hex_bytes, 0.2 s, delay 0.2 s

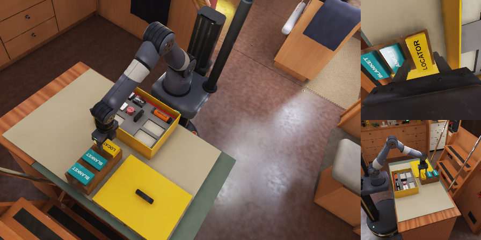R -126 1039 560, 0 100 0, 52 0 85, 63. Base. Camera 1191, 16 81 56, 98 -19 0

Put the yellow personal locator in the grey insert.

7F77FA8AE8008008006CF800800800
